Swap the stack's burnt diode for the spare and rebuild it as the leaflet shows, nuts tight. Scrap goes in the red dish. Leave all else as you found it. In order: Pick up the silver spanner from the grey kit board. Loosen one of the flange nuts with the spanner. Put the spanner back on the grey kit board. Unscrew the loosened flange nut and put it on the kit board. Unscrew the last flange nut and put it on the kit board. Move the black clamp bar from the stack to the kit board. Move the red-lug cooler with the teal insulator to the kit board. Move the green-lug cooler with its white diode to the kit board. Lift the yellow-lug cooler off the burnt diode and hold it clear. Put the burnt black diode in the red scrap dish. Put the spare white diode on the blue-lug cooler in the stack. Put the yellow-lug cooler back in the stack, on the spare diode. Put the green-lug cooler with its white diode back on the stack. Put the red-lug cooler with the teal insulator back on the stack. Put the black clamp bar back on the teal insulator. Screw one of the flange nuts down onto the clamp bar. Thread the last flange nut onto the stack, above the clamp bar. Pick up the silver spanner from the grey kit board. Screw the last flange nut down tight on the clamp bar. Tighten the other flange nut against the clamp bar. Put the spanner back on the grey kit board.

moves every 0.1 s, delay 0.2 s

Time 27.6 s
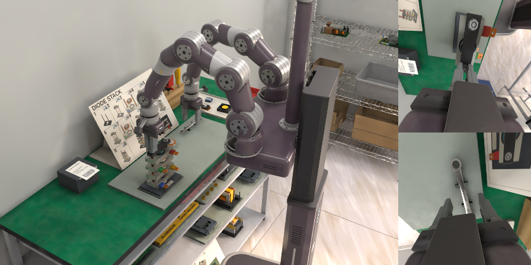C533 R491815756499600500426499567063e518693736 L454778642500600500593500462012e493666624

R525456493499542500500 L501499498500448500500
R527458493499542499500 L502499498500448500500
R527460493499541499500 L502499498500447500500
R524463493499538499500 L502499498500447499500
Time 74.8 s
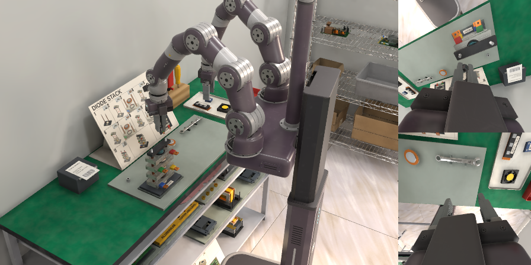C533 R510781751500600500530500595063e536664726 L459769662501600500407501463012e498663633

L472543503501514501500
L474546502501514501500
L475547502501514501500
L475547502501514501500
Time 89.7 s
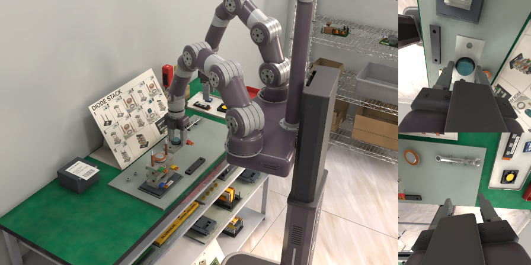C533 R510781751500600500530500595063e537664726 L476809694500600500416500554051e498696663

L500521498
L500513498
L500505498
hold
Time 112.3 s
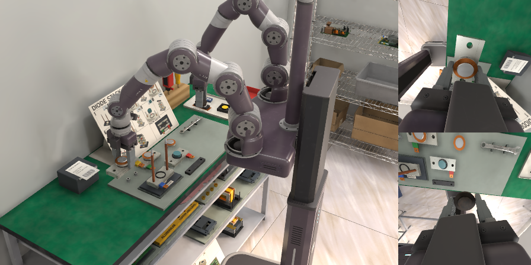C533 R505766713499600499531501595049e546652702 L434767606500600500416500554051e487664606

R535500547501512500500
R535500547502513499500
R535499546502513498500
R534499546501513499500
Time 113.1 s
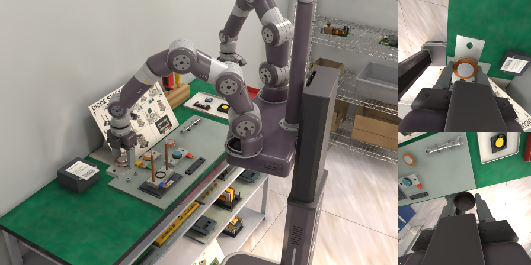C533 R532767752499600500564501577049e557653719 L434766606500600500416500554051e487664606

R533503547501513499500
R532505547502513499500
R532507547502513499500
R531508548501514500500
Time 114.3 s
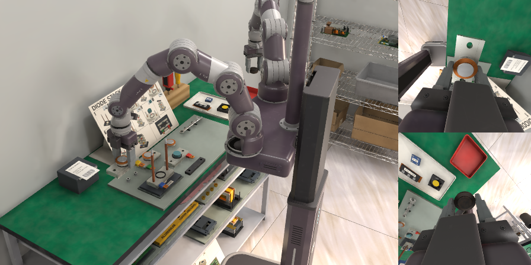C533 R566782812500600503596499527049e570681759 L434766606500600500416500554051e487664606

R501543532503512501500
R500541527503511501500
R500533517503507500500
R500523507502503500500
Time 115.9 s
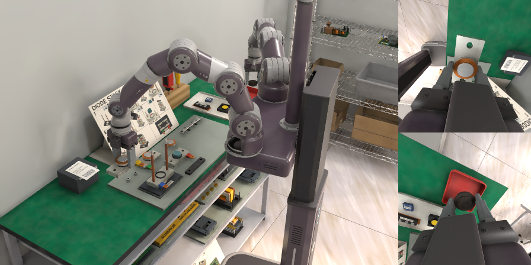C533 R567808830500600506600500504049e570709770 L434766606500600500416500554051e487664606

hold
R500500499
R500503498501500500500
R498512497501499500500e498506503 Le500501500
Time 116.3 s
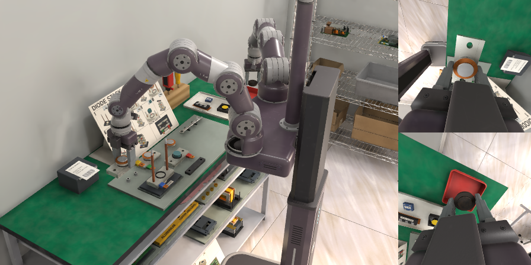C533 R567808830500600506600500504049e570709770 L434766606500600500416500554051e487664606

R496519496499498500500e497515504
R496523497e497521504
R498522498499499500500
R500520498
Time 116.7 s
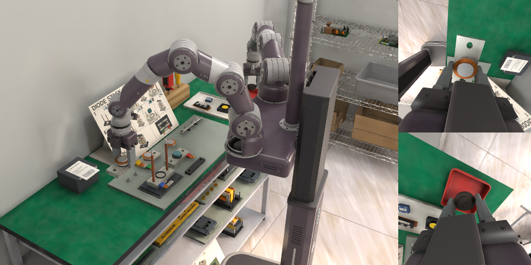C533 R566816829500600505600500506049e569715771 L434766606500600500416500554051e488665606

R501518498
R501513499
R501508499
R501504499
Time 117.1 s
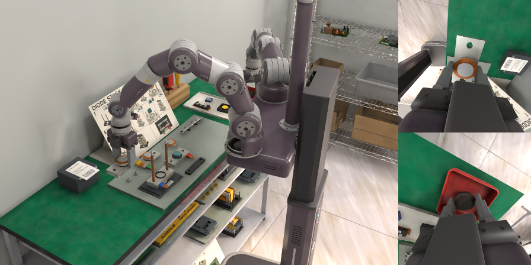C533 R566825829500600505600500506049e569723772 L434766606500600500416500554051e488665606

hold
hold
R500498498
hold
R500499499
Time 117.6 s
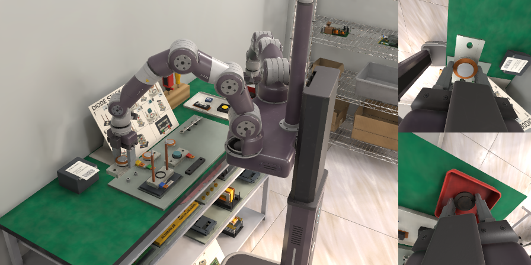C533 R566826829500600505600500506049e569725772 L434766606500600500416500554051e488665606

R501500499
hold
R501501499
hold
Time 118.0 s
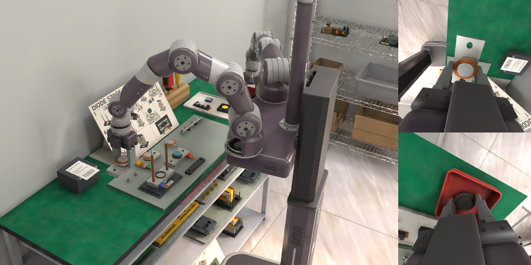C533 R565826829500600505600500506049e569725772 L434766606500600500416500554051e488665606

hold
R501502499500500500510
R501502499500500500509
R501500499
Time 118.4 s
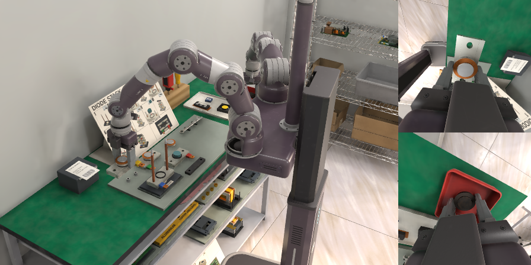C533 R565826828500600505600500506059e569725772 L434766606500600500416500554051e488665606

hold
hold
hold
R500495499
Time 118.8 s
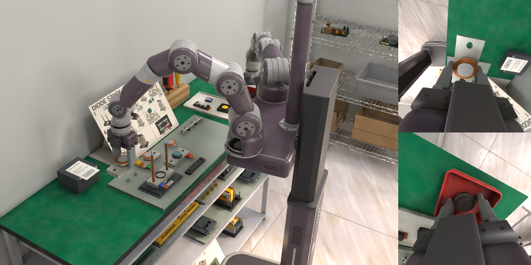C533 R566827828500600505600500506058e569725772 L434766606500600500416500554051e488665606

R500489499
R501481499
R501472499501500500500
R501464498501498500500
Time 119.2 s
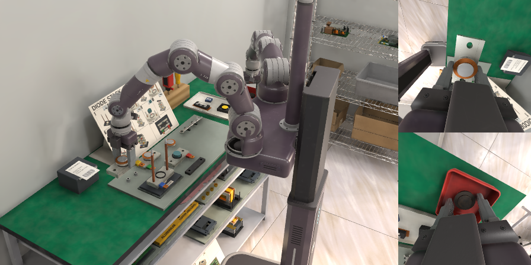C533 R566823829500600505600500506058e569721772 L434766606500600500416500554051e488665606

R500457495499493500500
R501453489498489500500
R502451480498486499500
R502450472498485499500
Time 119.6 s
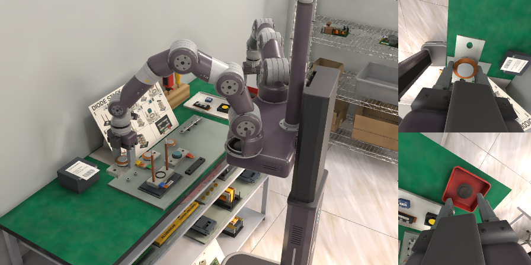C533 R566806827500600505599500515058e569705769 L434766606500600500416500554051e488665606

R502451468498485499500
R500453466498484499500
R497455464498483499500
R491458461497483500500
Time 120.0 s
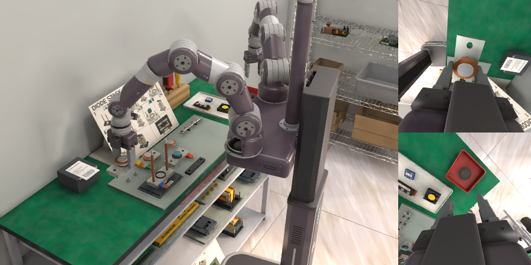C533 R566786815500600504593498537058e569682760 L434766606500600500416500554051e488665606

R484463459497482500500
R475471459498482500500
R467480460498482499500
R461490462498483499500
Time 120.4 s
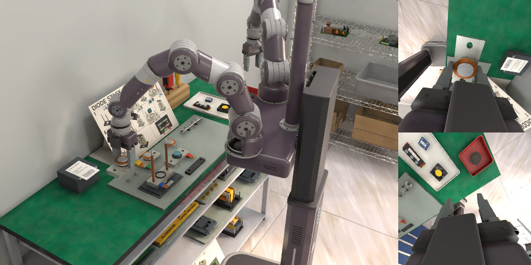C533 R559770798500600503580499559058e566666746 L434766606500600500416500554051e488665606

R457498464498484500500
R455502466498484501500
R455503467498484501500
R455503467499485500500
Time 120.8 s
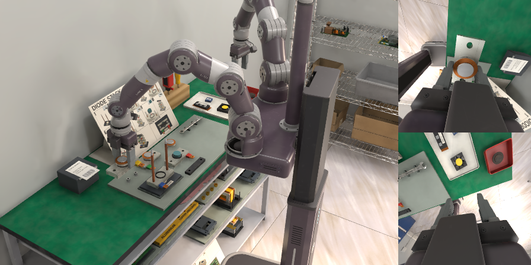C533 R541769783500600501564499577058e558661737 L434766606500600500416500554051e488665606

R454504466499485500500
R455507466499485501500
R456510465499484501500
R457512465499484501500
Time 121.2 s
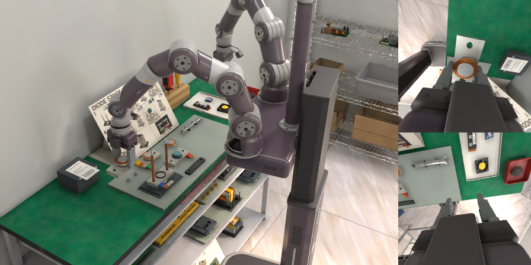C533 R522771769501600501546499589058e547660731 L434766606500600500416500554051e488665606

R458514465499485501500
R460517464499485501500
R461520464499484501500
R462521464499484501500
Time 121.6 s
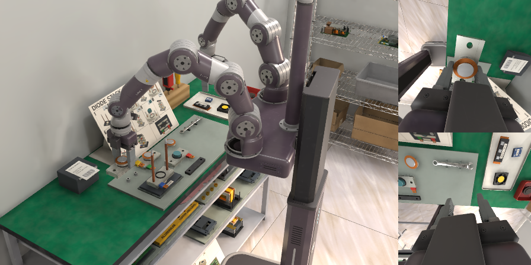C533 R504777754501600500525499597058e536664726 L434766606500600500416500554051e488665606

R463522464499485501500
R463523464500485501500
R464524464500485501500
R464525464499485501500
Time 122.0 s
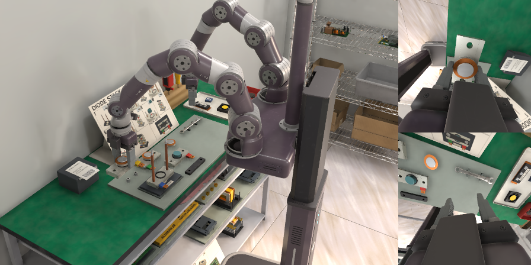C533 R488787739501600500503499600058e523672720 L434766606500600500416500554051e488665606

R464525464499485501500
R466527466499484502500
R470532469499484502500
R478532477500486501500
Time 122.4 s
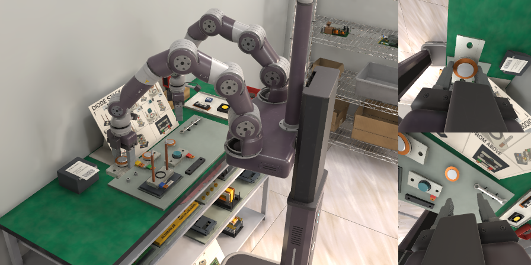C533 R473798725501600500481500598058e511683713 L434767606500600500416500554051e488665606

R489528488500491501500
R497519496
R500509499
R501502500500499501500
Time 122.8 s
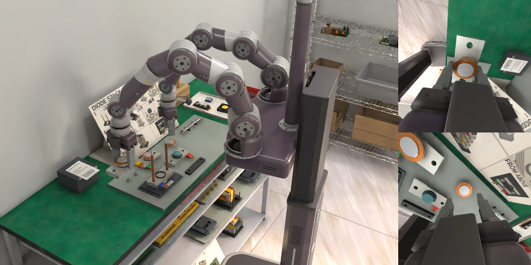C533 R467809718501600500467500595058e504693709 L434767606500600500416500554051e488665606

hold
R501499500
hold
hold
hold
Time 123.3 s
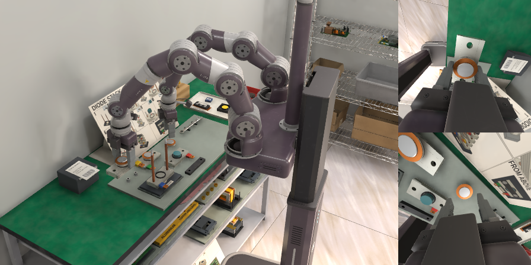C533 R467810718500600500467500594058e504694709 L434767606500600500416500554051e488665606

hold
hold
R502500502
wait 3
R502508500500500500516
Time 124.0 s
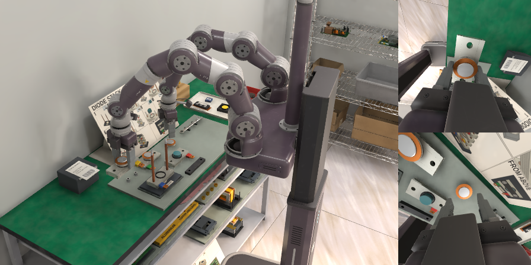C533 R467810719500600500467500594058e504694709 L434767606500600500416500554051e488665606

R503518501
R503524501
R502526501
R501522500499501501500
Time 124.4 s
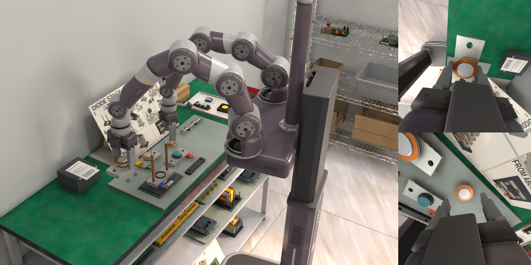C533 R468815719501600500467500594074e502699710 L434766606500600500416500554051e488665605

R502515500
R503507500
hold
hold
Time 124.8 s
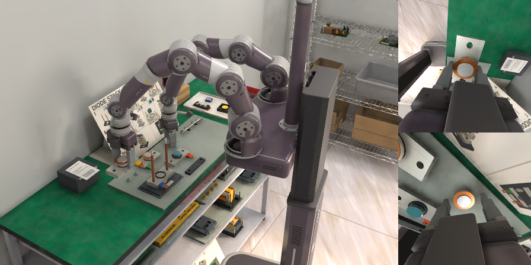C533 R468824719500600499468501595074e501705711 L434767606500600500416500554051e488665606

hold
hold
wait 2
R500499500501499500460
R499499499501499500460
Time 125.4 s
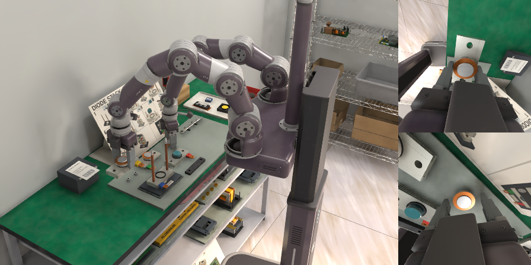C533 R468824719500600499467501595074e501705711 L434767606500600500416500554051e488665606

R499499499501499500460
R500499499500500500490
R501499500500500500490
R501499500500500500490
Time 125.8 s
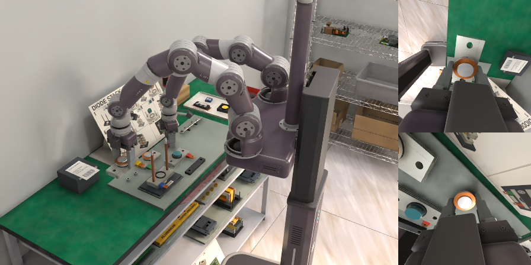C533 R467824718500600501466499594049e501706710 L434766606500600500416500554051e488665606

hold
hold
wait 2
R501489500
R501478499
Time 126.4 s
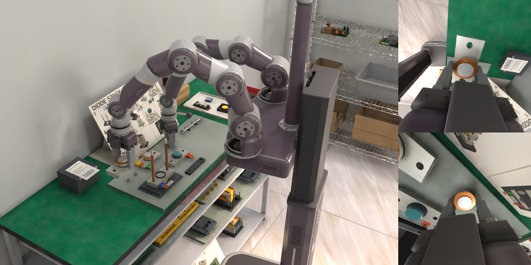C533 R467824718500600501466500594049e501706710 L434766606500600500416500554051e488665606

R501466493
R501459484
R499457473
R498458464 L502498500
